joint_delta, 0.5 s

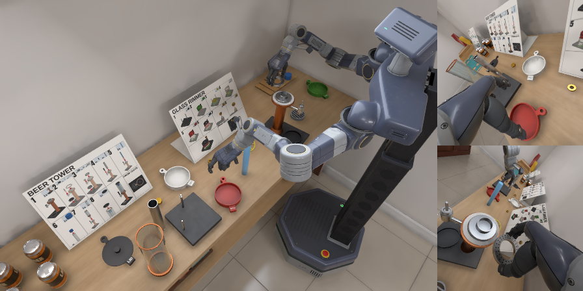R joints 42 69 -55 91 86 -92 -31, 491 -136 290, 0 -1 -100, 30 95 0, 69, tips 15 7 124, 23 90 125, 6 91 126, -10 43 56, -22 42 51. L joints 62 98 -113 101 54 -69 102, 500 382 171, 0 0 -100, -64 -76 0, 96, tips 15 13 123, 24 -105 125, 7 -106 125, -10 -41 66, -22 -39 59. Torso joints 609. Base. Camera 133 1056 1196, 33 -56 -76, -87 -50 0

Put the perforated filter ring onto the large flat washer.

R473485487635491500633485t501515499i499487500m500497500r500499500l500500500 L499500500499500500500500t500501500i500498499r500500500l500500500 B500500500
